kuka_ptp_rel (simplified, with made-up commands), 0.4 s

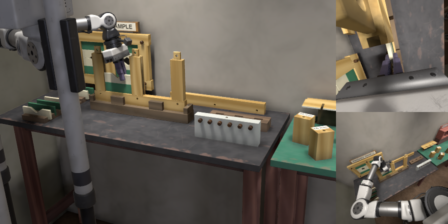R joints -70 89 90 108 80 81 53, 705 76 149, 0 -24 -97, -100 0 0, 8. Torso joints 673. Base. Camera -643 -821 630, 82 43 -37, 45 -89 -4

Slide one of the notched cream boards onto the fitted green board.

PTP_REL {A1 0.09, A2 0.28, A3 0.01, A4 0.21, A5 0.28, A6 -0.04, A7 -0.28}
GRIP(24.1)
